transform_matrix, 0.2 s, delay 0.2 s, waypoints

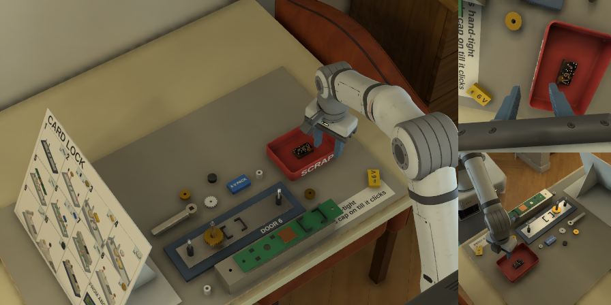R 616 -68 861, 0 0 -100, 91 42 0, 44. Camera -289 591 2261, 56 -25 -79, -45 -89 -3
matrix: -0.424 0.905 -0.004 0.616 0.905 0.425 0.004 -0.068 0.005 -0.002 -1.000 0.861; gripper: 0.044

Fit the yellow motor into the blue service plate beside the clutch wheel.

matrix: -0.820 0.572 -0.005 0.538 0.572 0.820 0.000 -0.123 0.004 -0.003 -1.000 0.848
